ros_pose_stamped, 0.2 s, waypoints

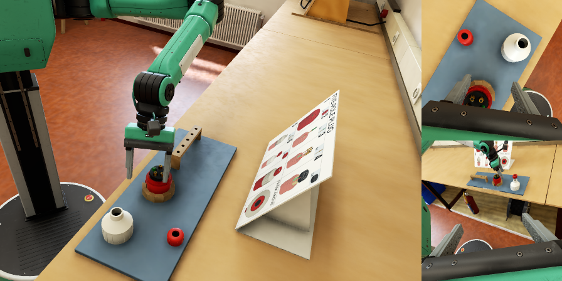R 371 -231 366, 27 80 -54, 94 -34 -4, 110. L 638 254 115, 30 -18 -94, -51 -86 0, 75. Camera 1153 50 652, -65 47 -60, 50 86 13
right_pose: {position: {x: 0.3709, y: -0.2313, z: 0.3664}, orientation: {x: -0.722, y: -0.497, z: -0.385, w: 0.289}}
right_gripper: {position: 0.1100}
left_pose: {position: {x: 0.6376, y: 0.2541, z: 0.1150}, orientation: {x: 0.949, y: -0.260, z: 0.172, w: 0.048}}
left_gripper: {position: 0.0749}

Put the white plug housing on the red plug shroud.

right_pose: {position: {x: 0.3715, y: -0.2320, z: 0.3662}, orientation: {x: -0.722, y: -0.496, z: -0.385, w: 0.289}}
left_pose: {position: {x: 0.6633, y: 0.2145, z: 0.1104}, orientation: {x: 0.960, y: -0.258, z: 0.100, w: 0.030}}
left_gripper: {position: 0.0839}
